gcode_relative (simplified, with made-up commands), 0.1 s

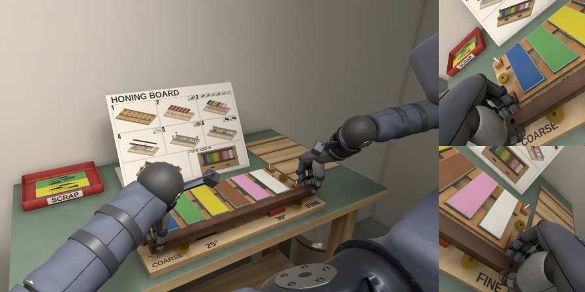R 481 -146 43, 0 0 -100, 100 6 0, 19, tips 15 30 125, 21 64 126, 4 64 126, -12 59 122, -28 61 109. L 455 289 41, 0 0 -100, -100 -6 0, 20, tips 15 -27 124, 21 -62 125, 4 -62 125, -13 -59 122, -28 -60 109. Base. Camera -68 403 496, 82 -41 -41, -44 -90 1

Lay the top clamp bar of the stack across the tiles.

T1 G91 G1 X0.1 Y0.0 Z0.5 A0.0 B0.0 C0.0 S2.6
T1 M100 (thumb) 0.5 1.7 -0.6
T1 M100 (index) 0.2 -1.3 -0.6
T2 G91 G1 X0.1 Y0.0 Z1.0 A0.0 B0.0 C0.0 S2.6
T2 M100 (thumb) 0.1 -3.9 -1.2
T2 M100 (index) 0.0 2.0 -0.8
T2 M100 (middle) 0.0 1.2 -0.8
